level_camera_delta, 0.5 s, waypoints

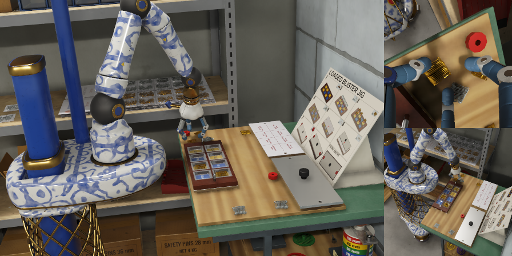R -49 717 1656, -6 97 25, 75 -12 65, 51, tips 0 -33 147, 29 17 147, -29 17 147. Base. Camera 766, -3 39 92, 100 6 0

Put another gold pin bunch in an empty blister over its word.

R498518501505496502487t500509500i493496500m508496500
